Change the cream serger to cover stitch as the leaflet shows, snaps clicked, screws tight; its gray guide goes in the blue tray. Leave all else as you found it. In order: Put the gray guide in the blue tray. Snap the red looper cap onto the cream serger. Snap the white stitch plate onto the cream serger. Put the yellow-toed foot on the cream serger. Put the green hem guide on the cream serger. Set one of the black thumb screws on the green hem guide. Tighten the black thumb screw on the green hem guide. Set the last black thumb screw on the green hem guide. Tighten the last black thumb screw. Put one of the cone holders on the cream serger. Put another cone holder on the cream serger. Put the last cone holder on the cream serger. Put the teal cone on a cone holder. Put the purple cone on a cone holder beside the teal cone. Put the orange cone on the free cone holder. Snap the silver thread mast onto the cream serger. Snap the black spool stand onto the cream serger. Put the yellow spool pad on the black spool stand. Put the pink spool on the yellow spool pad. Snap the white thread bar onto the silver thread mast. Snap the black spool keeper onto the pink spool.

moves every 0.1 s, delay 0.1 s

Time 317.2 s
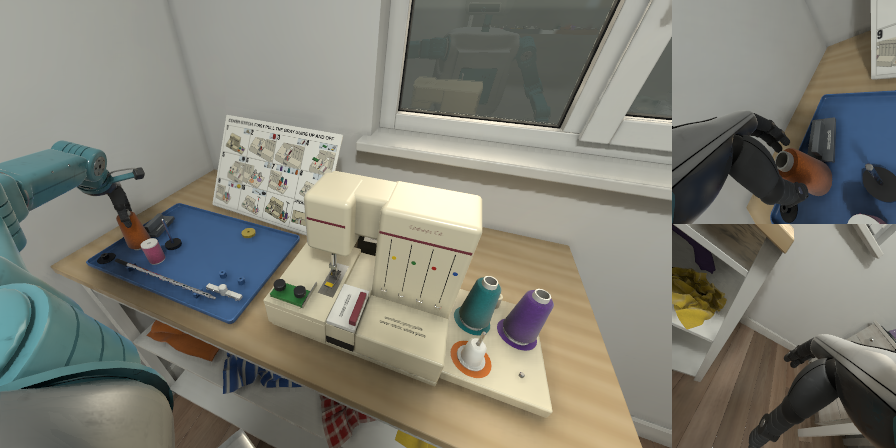C537 R613663216500600500568500574096t515488623i521606624m504606625e563595137 L365607404500600500560500420059t515490624i524416625m506416625e398546315 E543537

hold
hold
Lt500497500i500503500m500503500
Lt500494500i500505500m500505500
Li500505500
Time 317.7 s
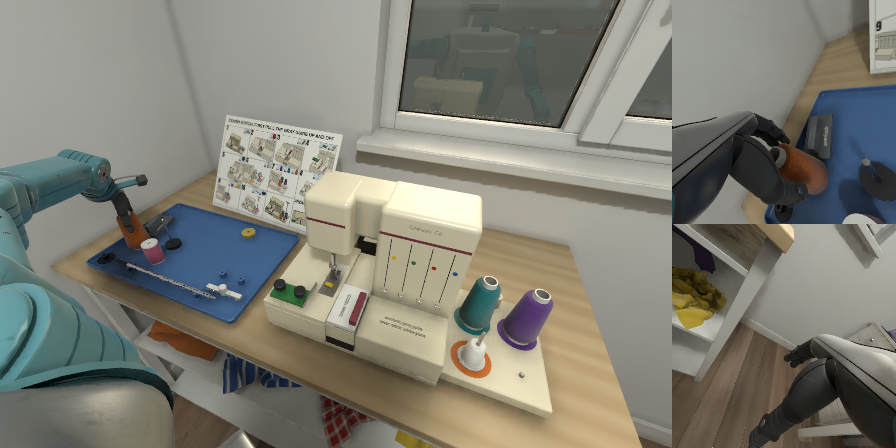C537 R613663216500600500568500574096t515488623i521606624m504606625e563595137 L365610404500600500560500420056t515489624i524417625m506417625e398546316 E543537

Lt500495500i500505500m500505500
Lt500496500i500505500m500505500
Li500505500m500505500
Lt500497500i500505500m500505500
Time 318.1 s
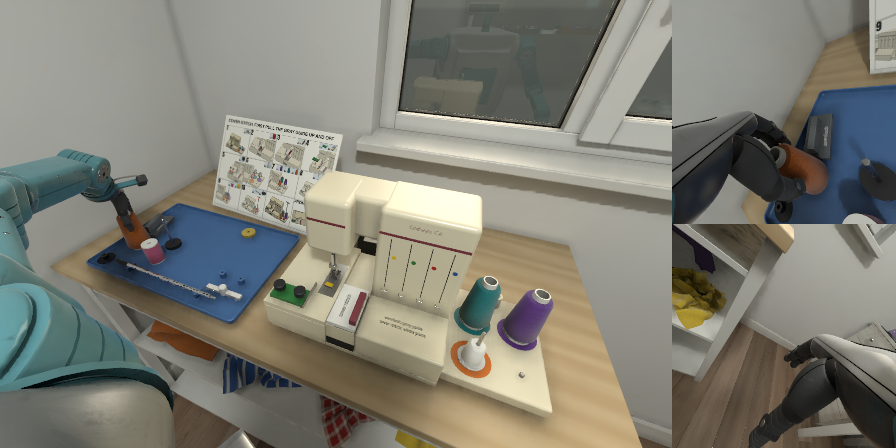C537 R613663216500600500568500574096t515488623i521606624m504606625e563595137 L365610404500600500560500420044t515483624i524424625m506424625e398546316 E543537

Lt500497500i500505500m500505500
Lt500501500i500499500m500505500
Lt501496500i500501500m500501500
Lt501488498i499505499m500504498
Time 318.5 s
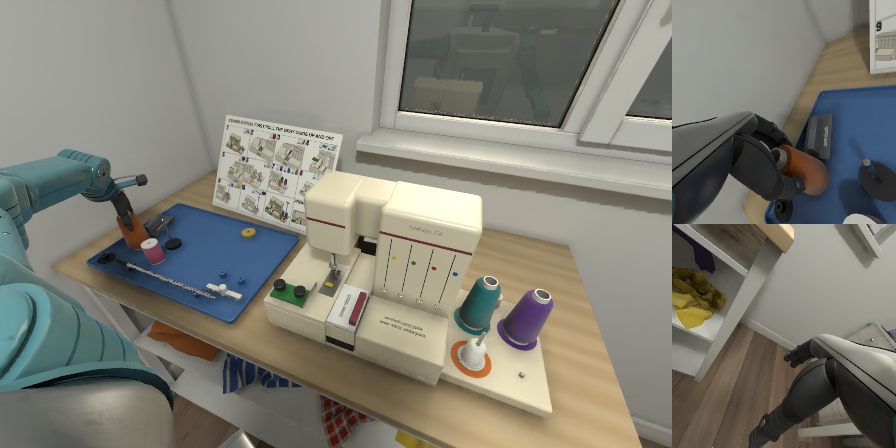C537 R613663216500600500568500574096t515488623i521606624m504606625e563595137 L365610404500600500560500420041t515483624i524426625m506428626e398546316 E543537

Lt502480496i499509498m500507497
Lt501481496i499509498m500509497
Lt501480496i499511498m500510497
Lt501481496
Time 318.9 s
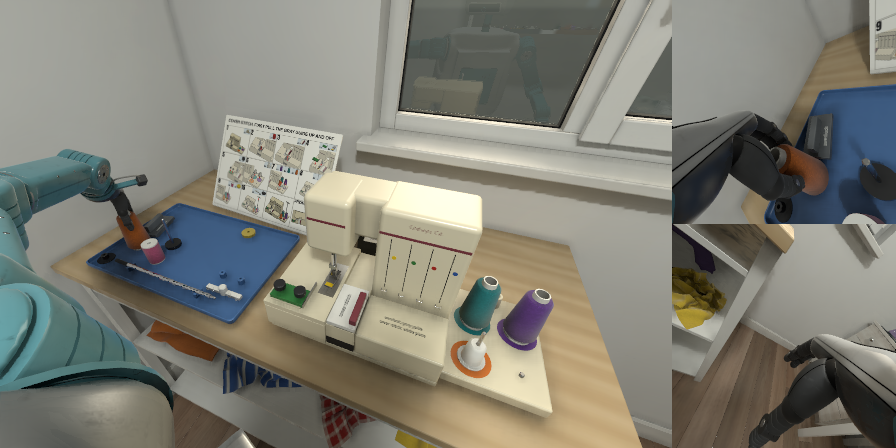C537 R613663216500600500568500574096t515488623i521606624m504606625e563595137 L365610404500600500560500420037t515480624i524427625m506427625e398546316 E543537

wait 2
L500487500
L501473500
L506465496499502499500
L513463491499505499500e490503483
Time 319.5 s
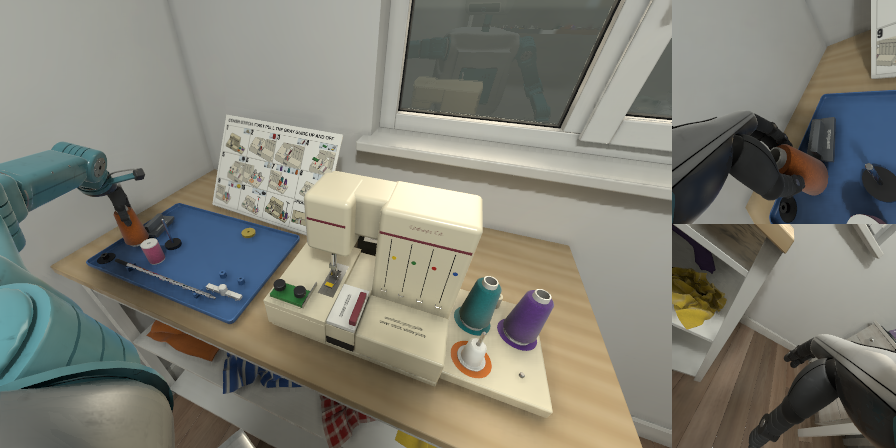C537 R613663216500600500568500574096t515488623i521606624m504606625e563595137 L366603404500600500559500420037t515480624i524428625m506428625e396545313 E543537

L522462484498509498500e485504478
L529462479497512497500
L532462477496514498500
L534462477496514497500
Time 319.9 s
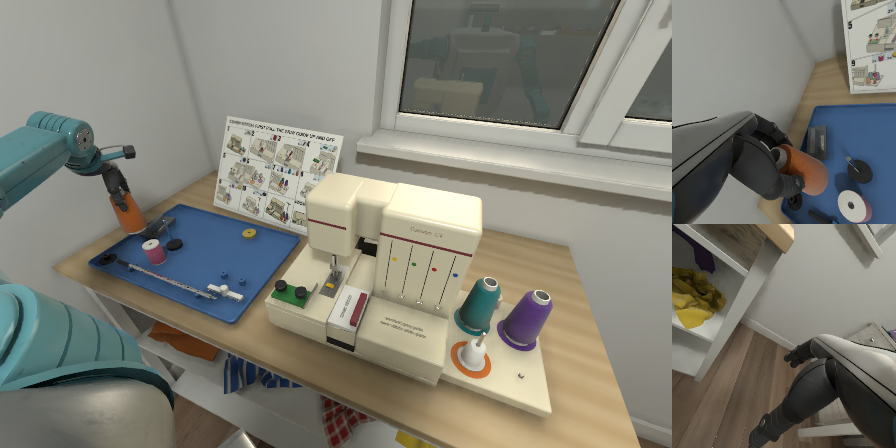C537 R613664216500600500568500574096t515488623i521606624m504606625e563596138 L376588397503600497548496412037t515480624i524428625m506428625e391547304 E543537

L536465476496514497500
L538468476496515497500
L541471476496515497500e498503495
L544476476496514497500
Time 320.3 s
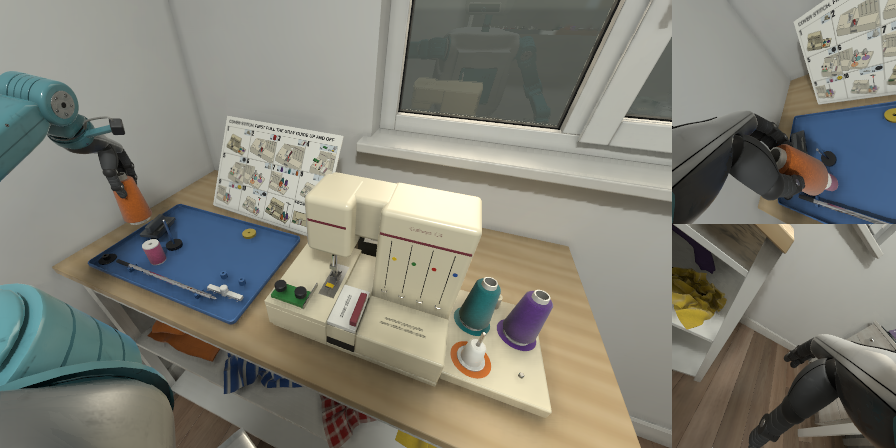C537 R613664216500600500568500574096t515488623i521606624m504606625e563596138 L391573387504600492528491404037t515480624i524428625m506428625e388547299 E543537

L547480476497514497500
L548483475497514498500
L549485475497514498500
L550488476497513497500
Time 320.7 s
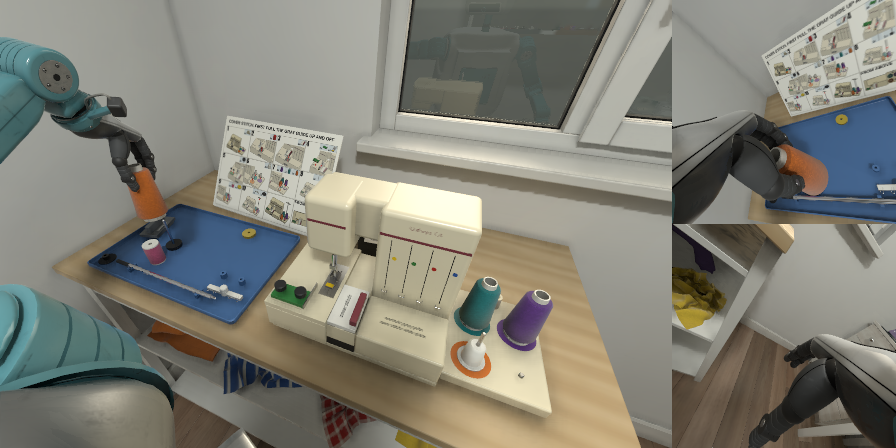C537 R613664216500600500568500574096t515488623i521606624m504606625e563595138 L408565377505599488511488401037t515480624i524428625m506428625e388547298 E543537

L551490476498513497500e503502507
L551491476498513497500
L552493476497513497500
L552494477497513498500
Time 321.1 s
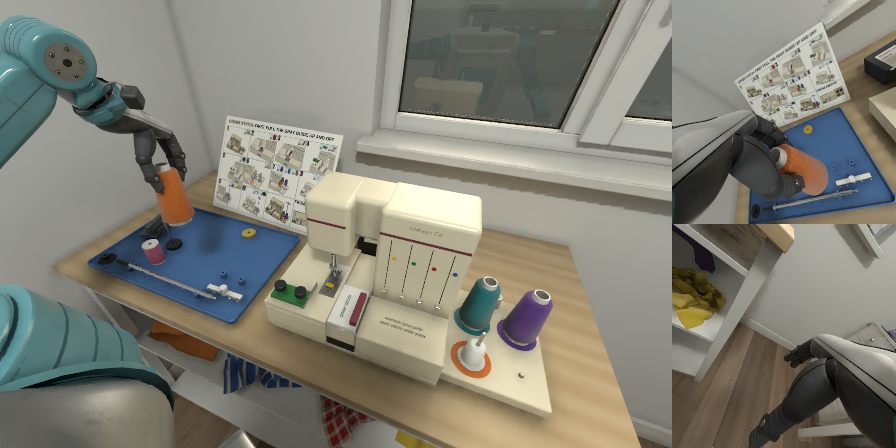C537 R613664216500600500568500574096t515488623i521606624m504606625e563595137 L428560367505599485492486401037t515480624i524428625m506428625e389547300 E543537

L553495477498513498500
L553496476498513497500e510496520
L552497476497513497500
L552497477497513497500
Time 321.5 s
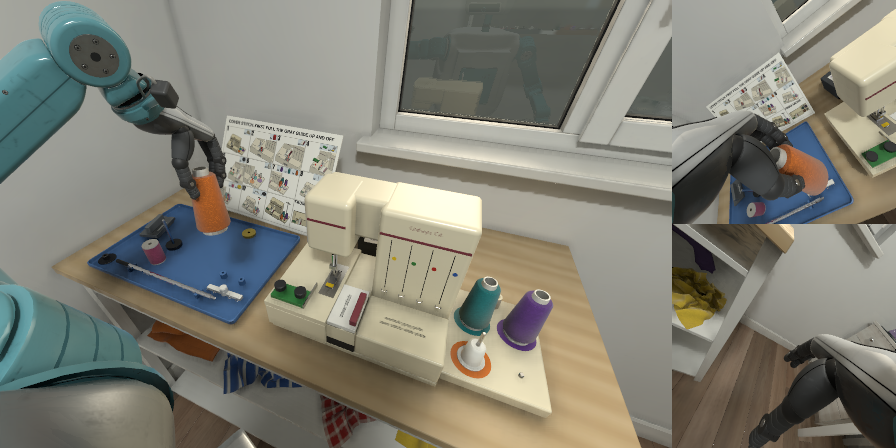C537 R613664216500600500568500574096t515488623i521606624m504606625e563595138 L453558356504598482471484406037t515480624i524428625m506428625e393545309 E543537

L552498477498512498500
L552498477498512498500
L552498477498512498500
L551499477498512498500t500481495i498509498
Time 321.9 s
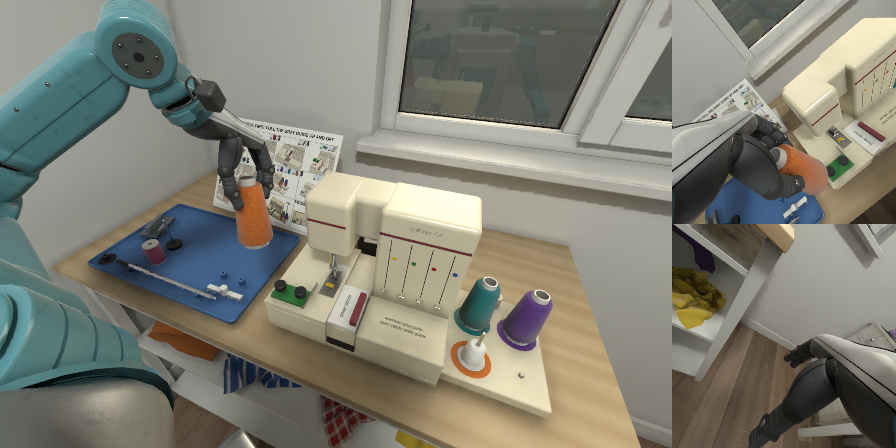C537 R613664216500600500568500574096t515488623i521606624m504606625e563595138 L475557346503598479454482413037t515480624i524428625m506428625e402539320 E543537

L551499477498511498500
L551498477498511498500
L551499478498512498500e537486525
L551499478499512498500e538484523
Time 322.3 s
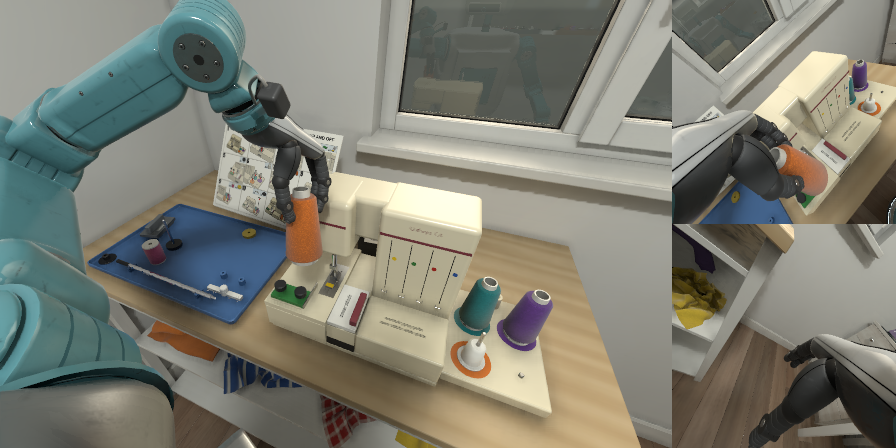C537 R613664216500600500568500574096t515488623i521606624m504606625e563595138 L497556336501597476440481422037t515480624i524428625m506428625e416533332 E543537

L551499478499512498500e543486522
L551500478499512498500e547490520
L552502479499512498500e549490516
L552502479499511498500
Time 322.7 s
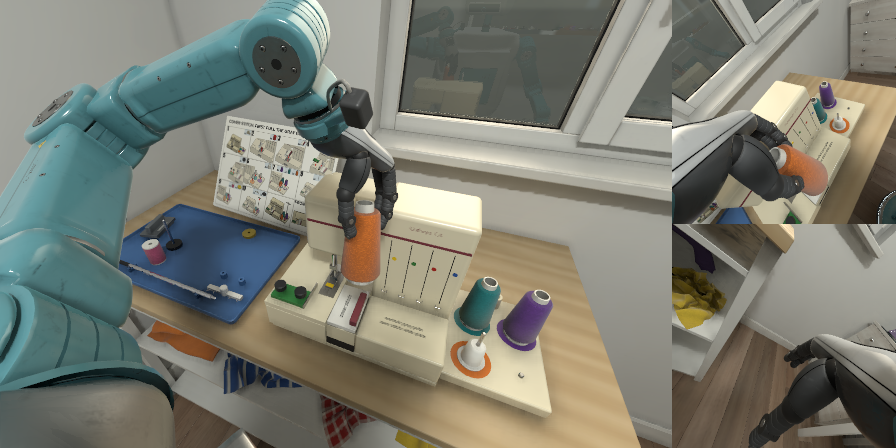C537 R613664216500600500568500574096t515488623i521606624m504606625e563596138 L515556327498597475428481433037t515480624i524428625m506428625e431529339 E543537

L552503480500511498500
L551505480501512498500
L551507482502512498500
L551511484503512498500
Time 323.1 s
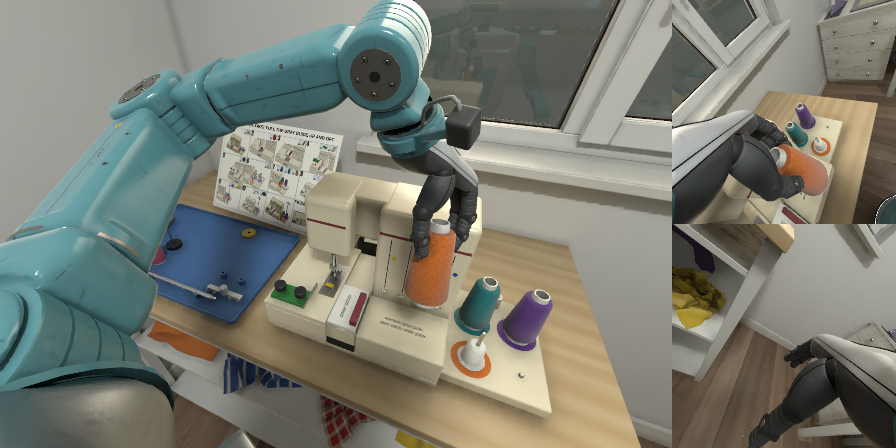C537 R613664216500600500568500574096t515488623i521606624m504606625e563595138 L540558317495597475416483448037t515480624i524428625m506428625e459526343 E543537

L549519489506511498500e543502497
L543527495509510497500
L531536504512507495500
L519542512514503494500
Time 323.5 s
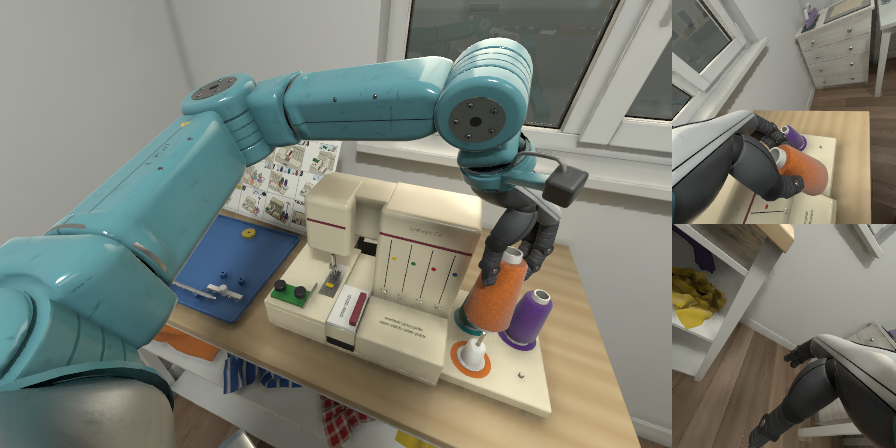C537 R613664216500600500568500574096t515488623i521606624m504606625e563595138 L558565314494598484409488460037t515480624i524428625m506428625e473527342 E543537

L510537512512501495500
L505528508508501497500
L502516504
hold
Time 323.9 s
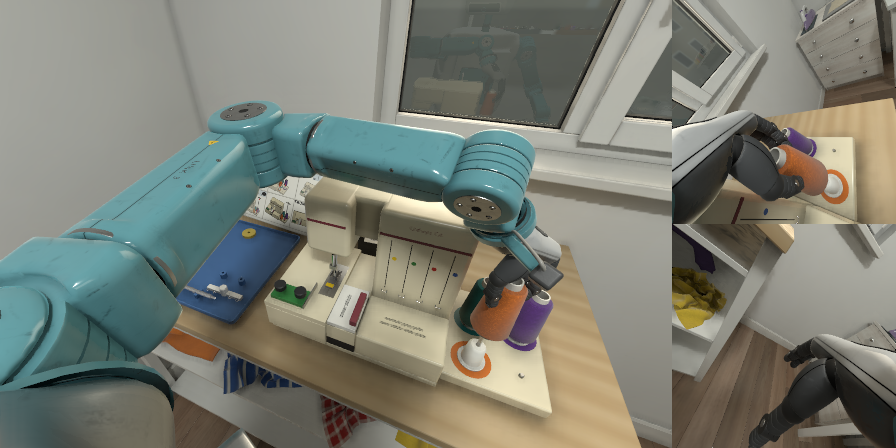C537 R613664216500600500568500574096t515488623i521606624m504606625e563595138 L564581318500600500407500462037t515480624i524428625m506428625e476535343 E543537

L499500501
hold
hold
hold
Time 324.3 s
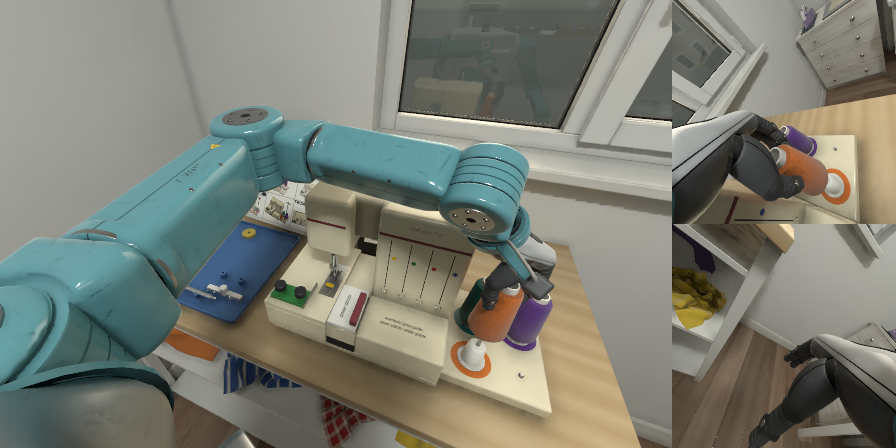C537 R613664216500600500568500574096t515488623i521606624m504606625e563595138 L564582318500600500407500462037t515480624i524428625m506428625e476535343 E543537

L500509500500500499500
L500519500500500498500
L500527500e498512501
L500529500
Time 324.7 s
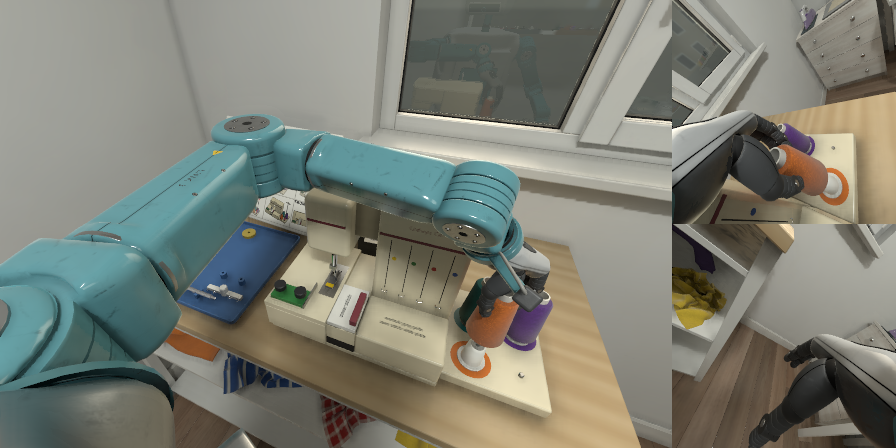C537 R613664216500600500568500574096t515488623i521606624m504606625e563595137 L565589318502600500407502462037t515480624i524428625m506428625e475539343 E543537

L500530500
L500530500
L500525500
L500518500
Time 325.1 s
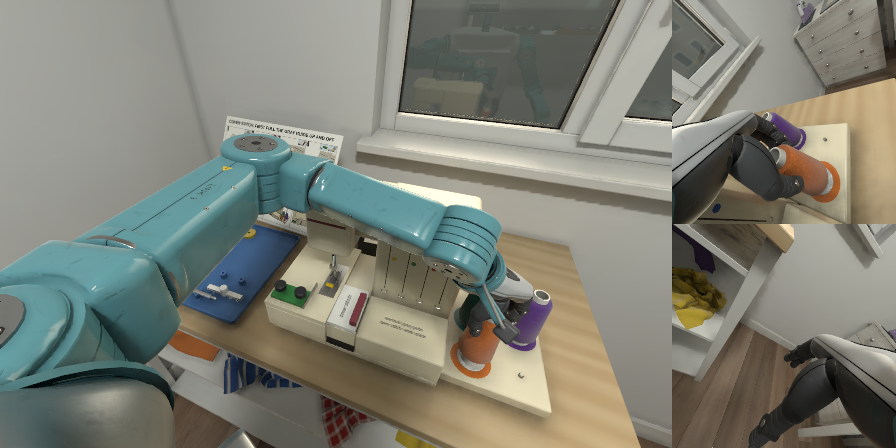C537 R613664216500600500568500574096t515488623i521606624m504606625e563596138 L565601318502600500407502462037t515480624i524428625m506428625e476546343 E543537

L500510500
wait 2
Lt501485497i499507499m500507498
Lt500495500i500502500m500503500
Lt500501500i500499500m500499500
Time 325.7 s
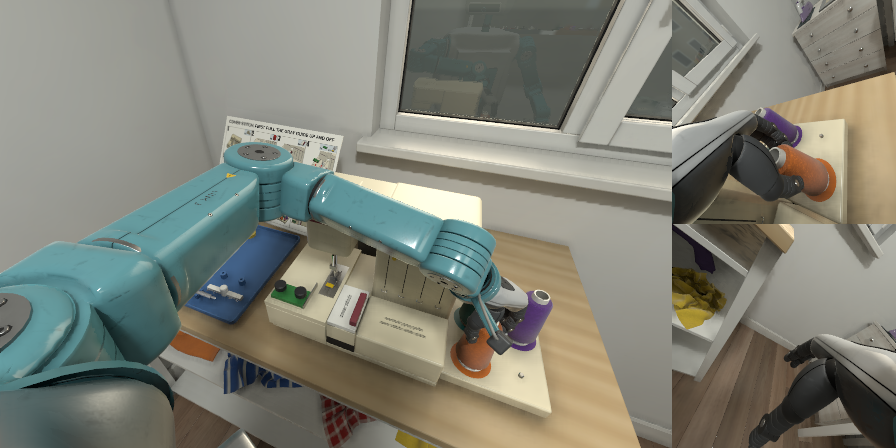C537 R613664216500600500568500574096t515488623i521606624m504606625e563596138 L565604319502600500407502462038t514480624i524427625m506427625e476547343 E543537

Lt500501500i500499500m500499500
Lt500502500i500498500m500498500
Lt500502500i500498500m500498500
Lt500506500i500494500m500494500
Lt501508500i500491500m500490500
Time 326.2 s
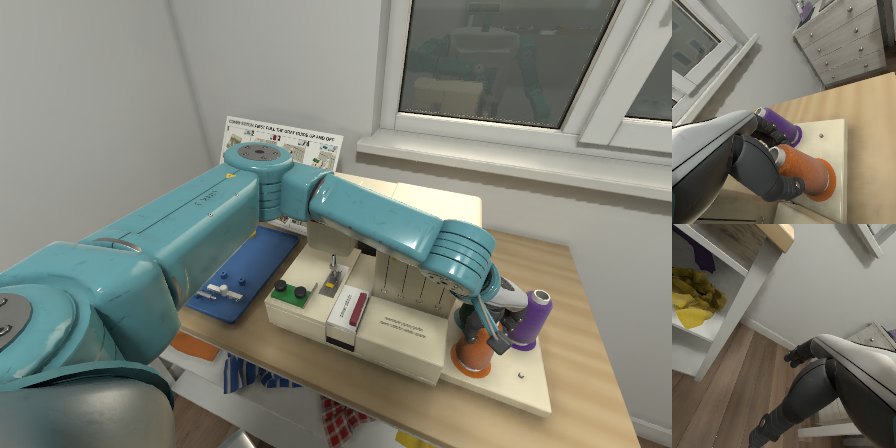C537 R613664216500600500568500574096t515488623i521606624m504606625e563596138 L565604318502600500407502462045t514484624i524423625m506423625e476548343 E543537

Lm500492500
L500500500
hold
hold
L500498500
